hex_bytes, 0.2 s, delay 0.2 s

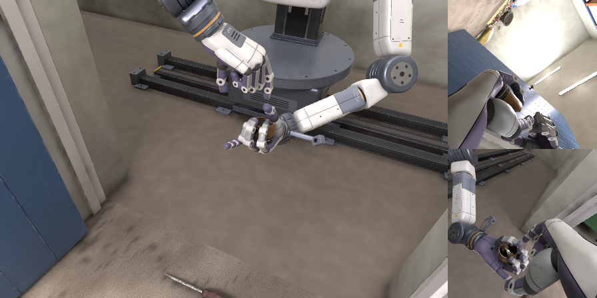R 44 326 537, 7 99 11, 95 -4 -32, 50, tips 15 3 124, 15 91 126, 6 44 75, -10 40 66, -22 39 59. L 80 372 509, -24 -93 -27, 48 -36 80, 15, tips 15 -27 124, 22 -52 99, 3 -61 115, -12 -51 95, -37 -120 88. Base. Camera 746, 0 67 74, 100 -1 0

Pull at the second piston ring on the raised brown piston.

8237B58058008008007B9800800800800800800800800800800800800800800800800800800800800800FFF800800800800800800800800800800800800800800800800800800
